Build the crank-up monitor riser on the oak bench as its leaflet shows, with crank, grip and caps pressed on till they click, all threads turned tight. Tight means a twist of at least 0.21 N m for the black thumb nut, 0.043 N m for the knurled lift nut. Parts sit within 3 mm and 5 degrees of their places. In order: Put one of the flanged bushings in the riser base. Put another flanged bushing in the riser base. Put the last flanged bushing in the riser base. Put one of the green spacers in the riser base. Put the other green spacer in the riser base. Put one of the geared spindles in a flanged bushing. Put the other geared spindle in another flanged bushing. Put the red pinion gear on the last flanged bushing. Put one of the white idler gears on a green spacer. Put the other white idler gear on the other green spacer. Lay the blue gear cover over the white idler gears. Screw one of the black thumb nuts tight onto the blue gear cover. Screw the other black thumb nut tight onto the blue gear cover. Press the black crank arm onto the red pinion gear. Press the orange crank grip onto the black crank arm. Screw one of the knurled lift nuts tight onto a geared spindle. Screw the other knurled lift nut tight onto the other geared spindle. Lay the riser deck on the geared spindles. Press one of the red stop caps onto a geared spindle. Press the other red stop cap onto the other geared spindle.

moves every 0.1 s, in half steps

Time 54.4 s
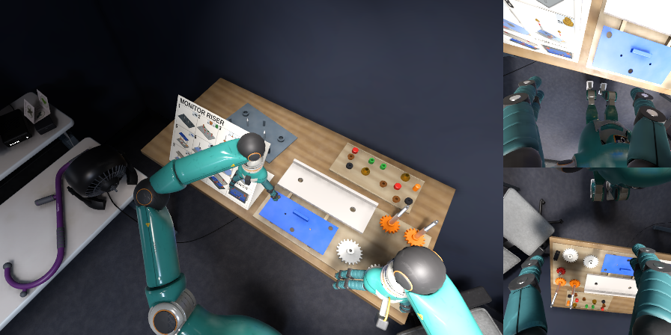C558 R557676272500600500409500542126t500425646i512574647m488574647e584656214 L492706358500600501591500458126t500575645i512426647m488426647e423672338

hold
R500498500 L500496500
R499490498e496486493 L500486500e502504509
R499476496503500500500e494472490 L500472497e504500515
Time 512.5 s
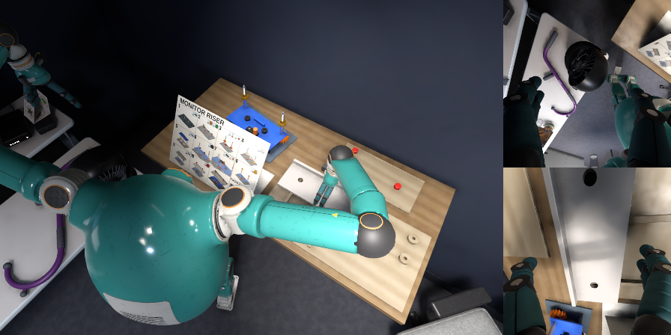C558 R562735373509599512440514421126t500417641i512582642m488582642e553648297 L333664422500600500599500484126t500575645i512426647m488426647e295640368

R493552494500498500500
R493554494
R497542499
R500528500
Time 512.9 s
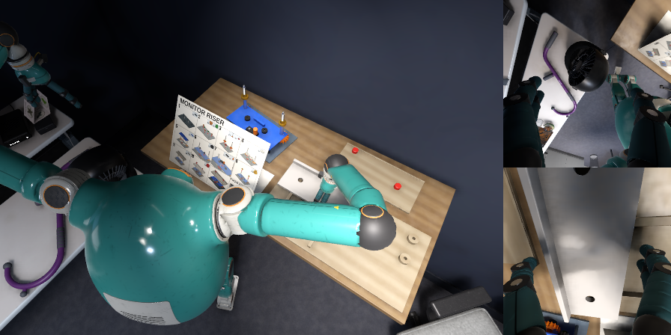C558 R561746372508599511441514420126t500417641i512582642m488582642e555649301 L334664422500600500599500484126t500575645i512426647m488426647e295640368

R500518500
R500510500
hold
hold
Rt500504503i500497502m500496503
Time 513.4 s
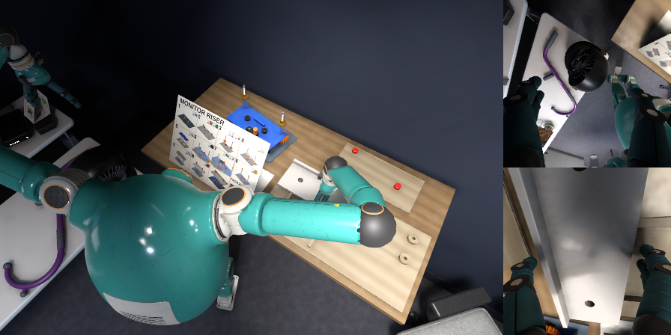C558 R561748372509599511441514421126t500417641i512582642m488582642e555649303 L334664422500600500599500484126t500575645i512426647m488426647e295640368

Rt500512505i500489505m500488505
Rm500487504
Rt500510502i500490503m500489502
R499500498t500494498i500497501m500498501
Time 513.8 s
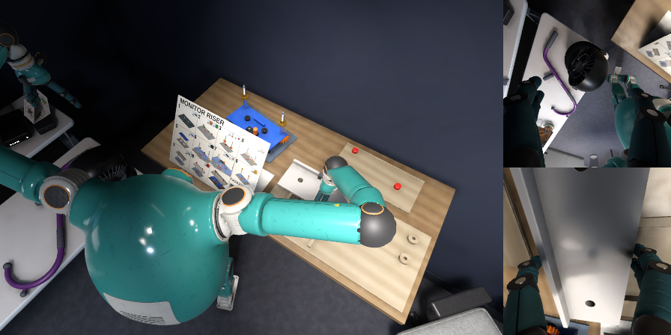C558 R561748372509599511441514421126t500426644i512572646m488572646e555649303 L334664422500600500599500484126t500575645i512426647m488426647e295640368

Rt500509504i500487504m500487505
Rt500529507i500474505m500473506
Rt500544507i500463505m500463505
hold
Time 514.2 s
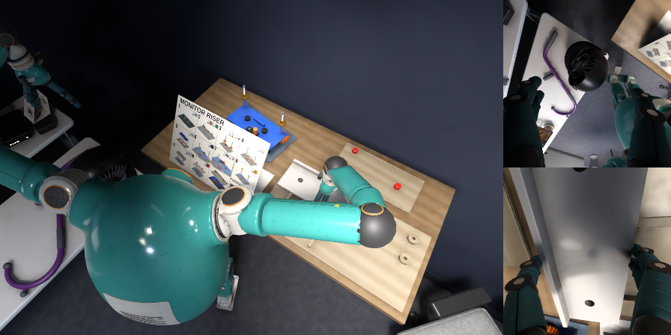C558 R561747372508599511441514420126t500425645i512569647m488569647e555649303 L333664422500600500599500484126t500575645i512426647m488426647e295640368

Rt500547506i500460502m500460502
Rt500546506
Rt500545506i500461502m500461502
Rt500545506i500463502m500463502
Rt500543506i500464502m500464502
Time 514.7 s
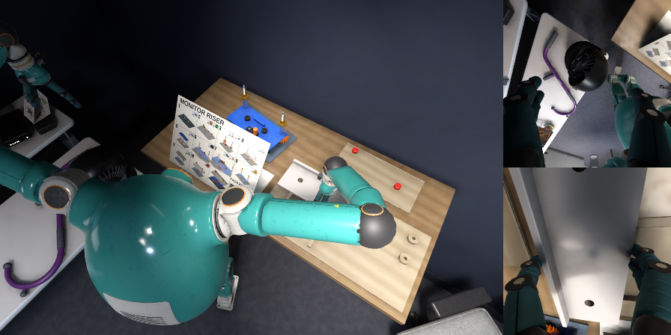C558 R561747372509599512441515421126t500425645i512568647m488568647e555649302 L333664422500600500599500484126t500575645i512426647m488426647e295640368

Rt500542507i500465503m500465503
R501498502t500540507i500467503m500467503
R501488502t500538507i500468503m500468503
R501474502t500537507m500469503
R506450504i500469503
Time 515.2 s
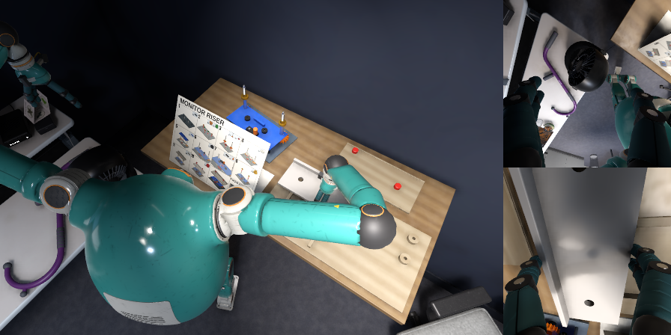C558 R561745372509599511441514420126t500424645i512568647m488568647e555648301 L334664422500600500599500484126t500575645i512426647m488426647e295640368

R510428508t500536507i500470503m500470503e491502475
R518414520e495506485
R522408534e503504501
R519406546e508504518
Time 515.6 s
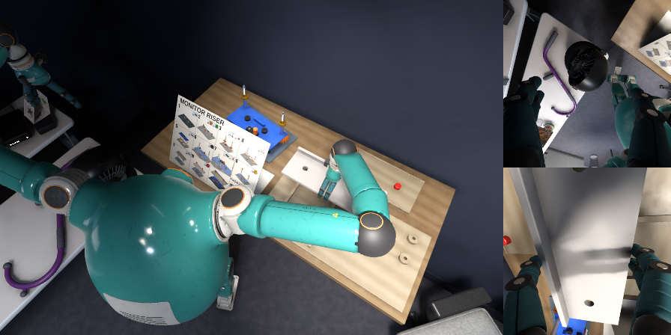C558 R565728376508599511441514421126t500424645i512568647m488568647e554649298 L334664422500600500599500484126t500575645i512426647m488426647e295640368

R510406557500502500500t500535507i500471503m500471503
R496416563
R484422571500502500500
R473432576500504500500t500534507m500472503
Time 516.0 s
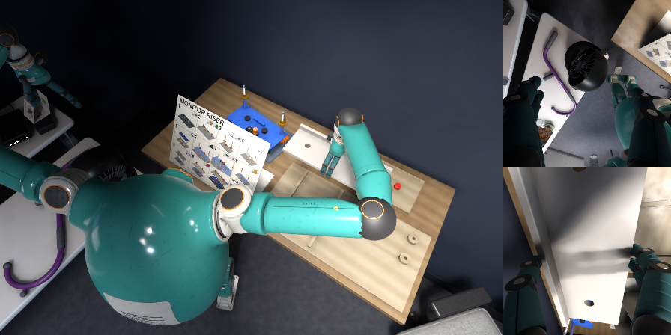C558 R565710390508599511440513421126t500424645i512568647m488568647e557649309 L334664422500600500599500484126t500575645i512426647m488426647e295640368

R464442582t500533507
R456452583501504497500
R449460586501504497500i500472503
R443468587500504500500
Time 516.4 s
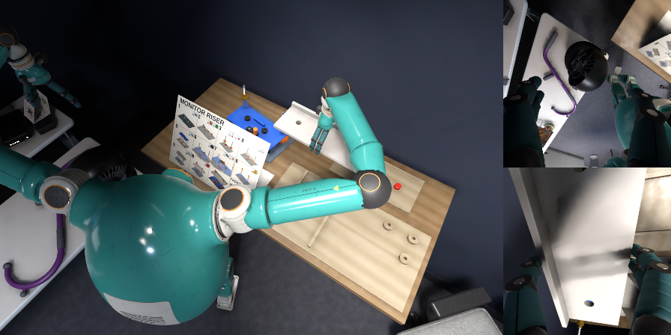C558 R556699408509599510437514423126t500424645i512568647m488568647e559649328 L334664422500600500599500484126t500575645i512426647m488426647e295640368

R439474584500504500500
R437480583500504500500e482494598
R435484584502504499500t500532507m500473503e476490592
R432488583502506499500
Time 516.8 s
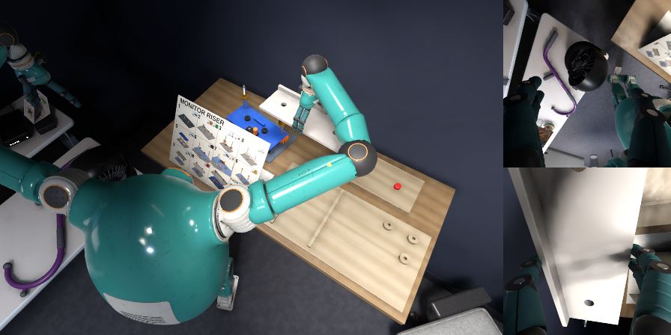C558 R542695426509599510435514426126t500424645i512568646m488568647e555648348 L334663422500600500599500484126t500575645i512426647m488426647e295639367

R429498582
R430496579503504501500
R430502578501504502500t500531507i500473504m500474504
R428506578500504500500
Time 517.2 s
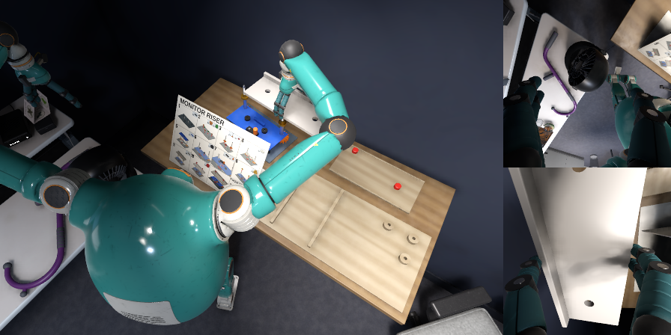C558 R529695442509599510432513428126t500424645i512568647m488568646e547649368 L334664422500600500599500484126t500575645i512426647m488426647e295640368

R426508579502504499500
R428514574502504499500
R432518568502504499500
R444520556502504499500
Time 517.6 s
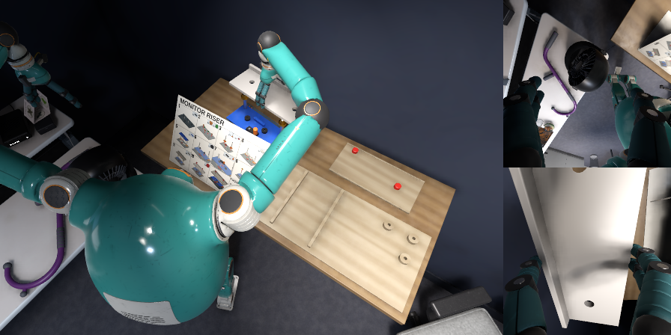C558 R512698460510599509430513430126t500424645i512568647m488568646e533651385 L334664422500600500599500484126t500575645i512426647m488426647e295640368

R458518543
R476516524
R489512509
R497504503
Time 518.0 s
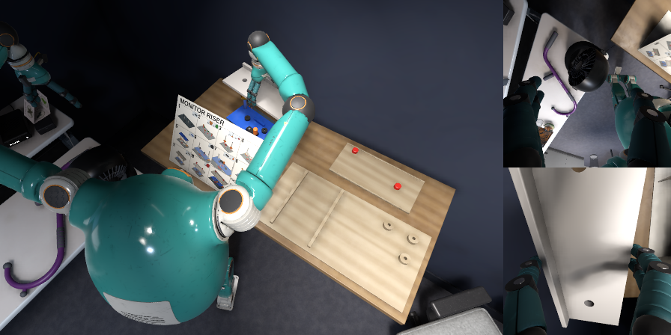C558 R506702466510599509429514431126t500424645i512568647m488568646e526653391 L333664422500600500599500484126t500575645i512426647m488426647e295640368

hold
hold
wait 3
Ri500472504m500473504
hold
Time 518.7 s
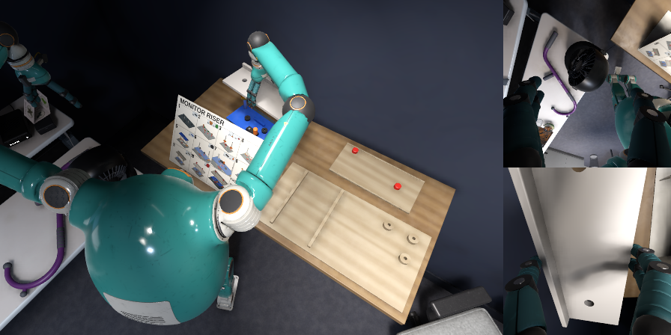C558 R506702467510599510429514431126t500424645i512568647m488568646e526653391 L334664422500600500599500484126t500575645i512426647m488426647e295640368

hold
R499500498
R497504497501502497500
R494506496
R492506497
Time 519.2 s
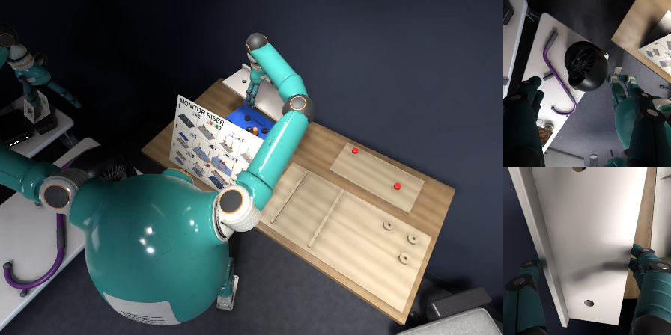C558 R505704466511599510428515432126t500424645i512568647m488568646e526653391 L334664422500600500599500484126t500575645i512426647m488426647e295640368

R494508496502500499500
R495508498
R499508498
R500508500
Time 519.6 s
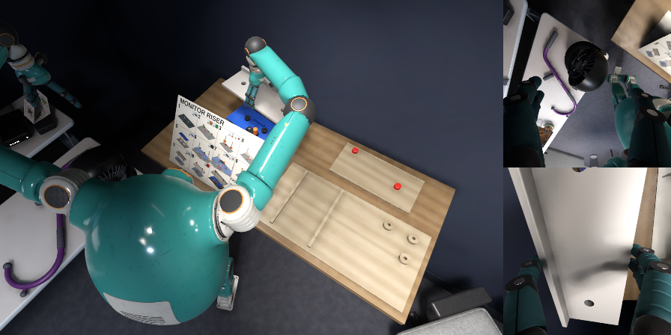C558 R504706466511599511429516432126t500424645i512568647m488568646e527654391 L334664422500600500599500484126t500575645i512426647m488426647e295640368

R500508500e498496501
R500508500
R499506498
R499510498
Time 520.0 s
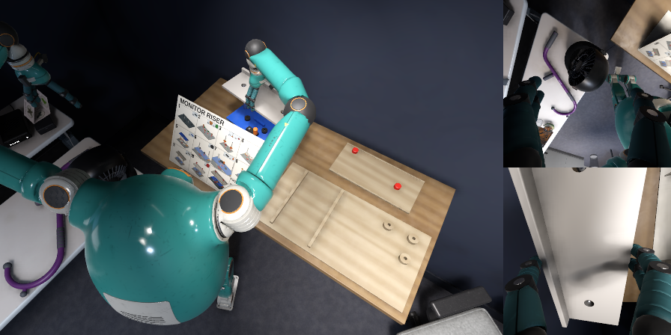C558 R504709466511599511429516432126t500424645i512568647m488568646e527654391 L334664422500600500599500484126t500575645i512426647m488426647e295640368

R500508500
hold
hold
hold
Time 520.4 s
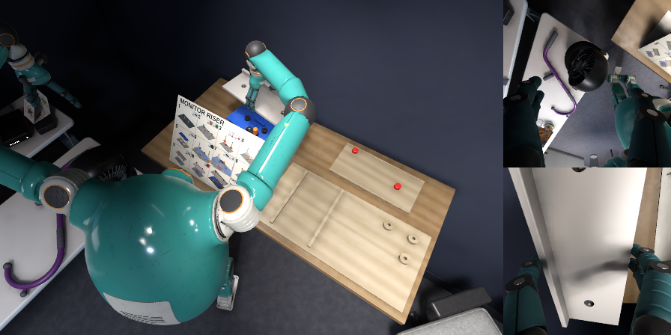C558 R504710466511599511429516432126t500424645i512568647m488568646e527655391 L334664422500600500599500484126t500575645i512426647m488426647e295640368

R499512498
R499526498
R500530500
R498520501t500530507i500471504m500472504
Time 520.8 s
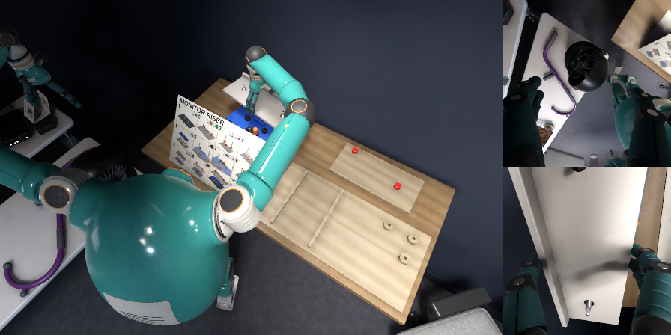C558 R504715466511599511429516432126t500424645i512568647m488568646e528657391 L334664422500600500599500484126t500575645i512426647m488426647e295640368

R499510498
R499504498
R500500500
hold
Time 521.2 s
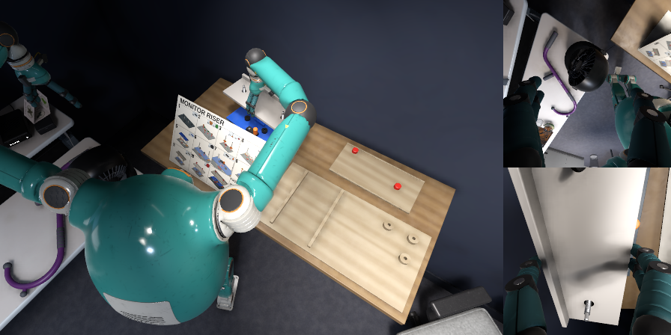C558 R504717466511599511429516432126t500424645i512568647m488568647e528658391 L334664422500600500599500484126t500575645i512426647m488426647e295640368

hold
R500496500
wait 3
R504498505491500509500
R509500509481500517500
